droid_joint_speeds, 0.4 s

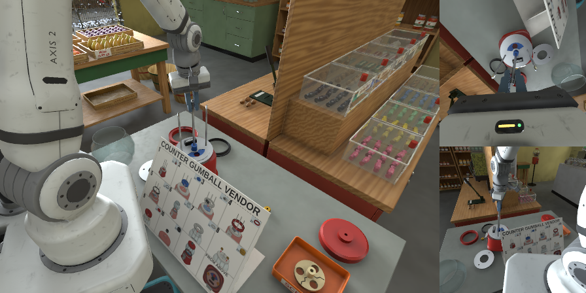R joints -39 14 123 4 34 131, 401 288 341, 9 12 -99, -99 10 -8, 10. Torso joints 599. Base. Camera 191 -361 722, 34 70 -63, 91 -42 2

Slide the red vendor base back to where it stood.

[0.06, 0.10, -0.16, 0.06, 0.15, -0.34, 1.00, 0.000, 0.000, 0.000, 0.000]
